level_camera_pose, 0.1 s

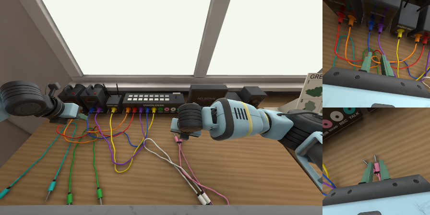R 103 453 273, 8 94 33, 97 0 -24, 19. L -359 377 304, 0 91 42, 100 0 0, 26. Base. Head 0 46. Camera 505, 0 72 70, 100 0 0
R526613318508594533597500476019 L410594326500591542600500500026 B500500500 E500500

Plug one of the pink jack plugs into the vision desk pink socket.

R527618322506596527597500477019
